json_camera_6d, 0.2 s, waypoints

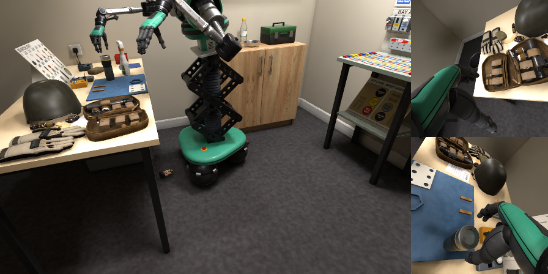R -639 -550 1495, 5 87 50, -13 50 -86, 78, tips 15 0 124, 23 93 126, 6 93 125, -10 40 66, -21 39 60. L -220 -368 989, 5 87 50, 69 -39 61, 96, tips 15 12 123, 21 -106 124, 4 -106 125, -12 -107 122, -28 -104 102. Base. Camera 1207, -5 -86 -51
{"right": {"position": [-0.639, -0.550, 1.495], "rotation": [0.990, 0.027, -0.139, -0.133, 0.501, -0.855], "gripper": 0.078, "thumb": [0.015, 0.000, 0.124], "index": [0.023, 0.093, 0.126], "middle": [0.006, 0.093, 0.125], "ring": [-0.010, 0.040, 0.066], "little": [-0.021, 0.039, 0.060]}, "left": {"position": [-0.220, -0.368, 0.989], "rotation": [-0.726, -0.311, 0.613, 0.686, -0.393, 0.613], "gripper": 0.096, "thumb": [0.015, 0.012, 0.123], "index": [0.021, -0.106, 0.124], "middle": [0.004, -0.106, 0.125], "ring": [-0.012, -0.107, 0.122], "little": [-0.028, -0.104, 0.102]}, "base": [0.000, 0.000, 0.000]}

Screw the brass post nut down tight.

{"right": {"position": [-0.638, -0.532, 1.507], "rotation": [0.990, 0.028, -0.139, -0.134, 0.501, -0.855], "gripper": 0.078, "thumb": [0.015, -0.001, 0.125], "index": [0.023, 0.093, 0.126], "middle": [0.006, 0.093, 0.125], "ring": [-0.010, 0.040, 0.066], "little": [-0.021, 0.040, 0.059]}, "left": {"position": [-0.220, -0.367, 0.989], "rotation": [-0.726, -0.311, 0.613, 0.686, -0.393, 0.612], "gripper": 0.096, "thumb": [0.015, 0.012, 0.123], "index": [0.021, -0.106, 0.124], "middle": [0.004, -0.106, 0.125], "ring": [-0.012, -0.107, 0.122], "little": [-0.028, -0.104, 0.102]}, "base": [0.000, 0.000, 0.000]}
